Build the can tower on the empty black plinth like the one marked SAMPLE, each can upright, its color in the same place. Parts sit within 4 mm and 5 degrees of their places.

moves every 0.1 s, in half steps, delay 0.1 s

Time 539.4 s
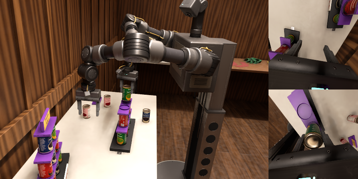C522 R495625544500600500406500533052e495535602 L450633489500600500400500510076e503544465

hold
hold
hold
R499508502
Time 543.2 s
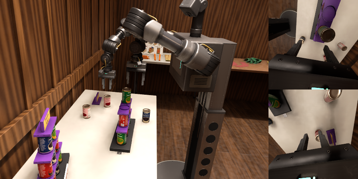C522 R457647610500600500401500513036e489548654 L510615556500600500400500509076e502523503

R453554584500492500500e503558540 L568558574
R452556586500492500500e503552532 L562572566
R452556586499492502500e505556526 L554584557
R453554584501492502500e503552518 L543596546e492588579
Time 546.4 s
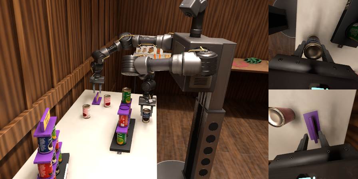C522 R436671647501600500400501501036e489570660 L529679577500600500401500510052e499581534

R500502500 L499480489500500500490
L494456477500500500490
L490436454
L488428434
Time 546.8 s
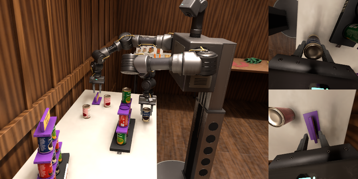C522 R436671647501600500400501501036e489570660 L528673574500600500401500510052e496575529

L485422423
L484422418500500500500
L484422418
L484422418e495418409
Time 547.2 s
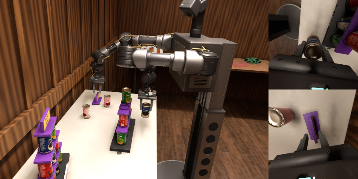C522 R436671647501600500400501501036e489570660 L526657559500600500401500510052e493561512

L481424420e504416407
L477422421e512416399
L472422423e522418394
L465420427
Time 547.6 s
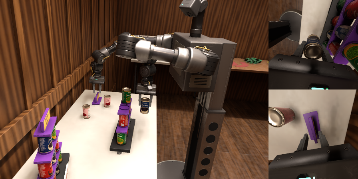C522 R436671647501600500400501501036e489570660 L521640542500600500401500510052e495544492

L456420437
L445420447
L432426460e547432430
R500502500 L418434472e544432456
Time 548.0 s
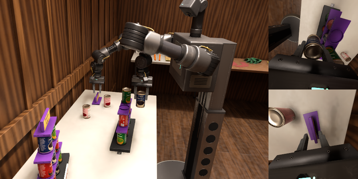C522 R436671647501600500400501501036e489570660 L512624530500600500401500510052e504530473

L411462483e526462476
L412492487e507496491
L438530493e489524501
L470550496e481534507
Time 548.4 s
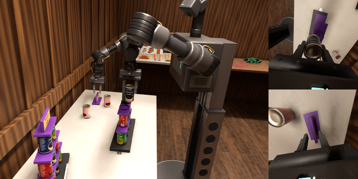C522 R437671647501600500400501501036e489570660 L495618526500600500401500510052e506528470

L494544498e486528506
L502524501
hold
hold
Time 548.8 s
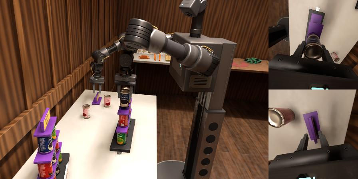C522 R436671647501600500400501501036e489570660 L493625525500600500401500510052e504532470

L500502500
hold
hold
R500530500 L500506500
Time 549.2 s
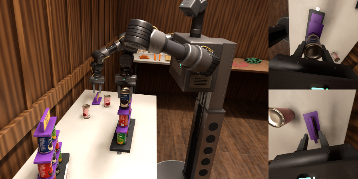C522 R436671647501600500400501501036e489570660 L493625525500600500401500510052e504532470

R498558499499500502500 L501514498
R500570500 L501522498
R498558501499502502464 L500524500
R500536500 L502516501
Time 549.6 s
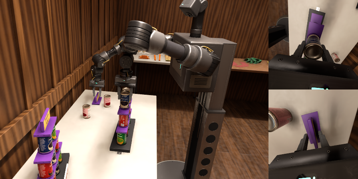C522 R436681647500600500400500501036e489579656 L493628525500600500401500510052e503534471

R501516498500498500500
hold
hold
hold
